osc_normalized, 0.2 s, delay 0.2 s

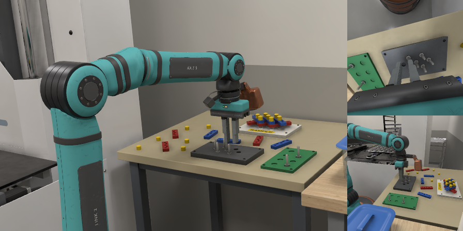R 625 51 65, 0 0 -100, -21 98 0, 18. Camera -495 -1001 549, 63 74 -25, 74 -66 -8

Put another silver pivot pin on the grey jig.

[0.038, -0.281, 0.001, 0.000, 0.000, 0.000, 0.67]
